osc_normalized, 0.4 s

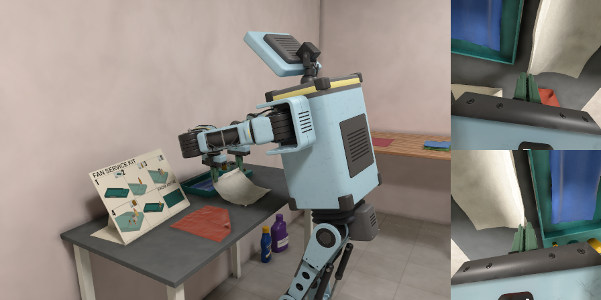R 493 -108 103, 1 -1 -100, 100 10 1, 2. L 474 104 102, 0 0 -100, -100 -8 0, 3. Base. Camera -615 1290 635, 63 -74 -24, -77 -64 -4

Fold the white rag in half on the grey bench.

[-0.434, -0.056, -0.082, -0.013, 0.014, -0.001, 1.00, -0.441, -0.069, -0.080, 0.007, 0.000, -0.007, 0.90, 0.000, 0.000, 0.000]
